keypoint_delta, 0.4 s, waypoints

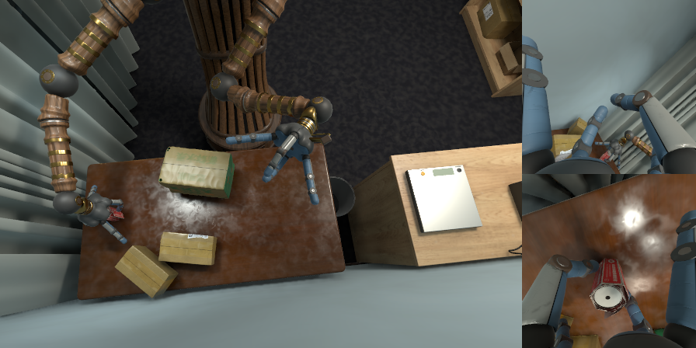R -659 1218 176, 0 100 1, 82 0 58, 55, tips 0 -39 178, 143 0 160, 0 36 178, -143 0 160. L 23 722 214, -58 -18 -80, 10 -98 14, 15, tips 0 18 179, 143 0 160, 0 -17 178, -146 0 157. Camera 1267, 0 96 28, 100 0 0

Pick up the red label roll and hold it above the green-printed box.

R500500501506500507493500489t500513500i503500497m500502501r497500497 L500500500501495501500504500t500500500i503500497m500500500r500500500
